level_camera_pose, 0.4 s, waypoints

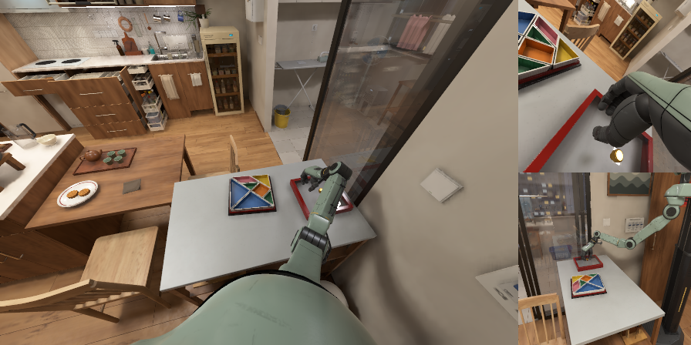R 271 745 612, -2 100 3, -36 -3 93, 34, tips 19 30 149, 31 82 150, 8 83 150, -13 49 79. Base. Camera 848, 0 72 69, 100 0 0
R568686403498600503464497593034t500500500i500500500m500500500r500500500 B500500500

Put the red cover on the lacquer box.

R588688403499600508487492599034r500500499
